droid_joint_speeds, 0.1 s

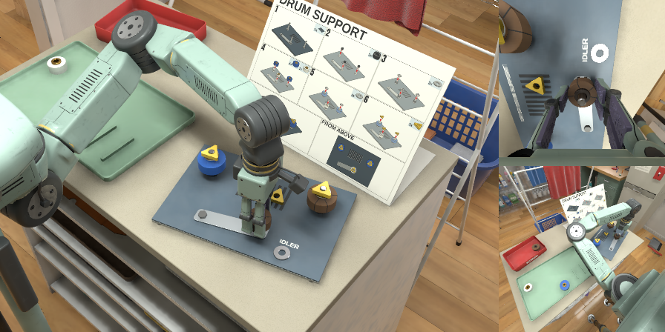R joints -8 111 76 109 65 95 -31, 498 -342 57, 0 0 -100, -96 -28 0, 43. Torso joints 578. Base. Camera -75 -801 980, 52 44 -73, 65 -76 0

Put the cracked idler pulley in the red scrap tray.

[-0.03, -0.03, -0.02, 0.00, -0.01, -0.03, 0.01, 0.72, 0.000, 0.000, 0.000, 0.00]
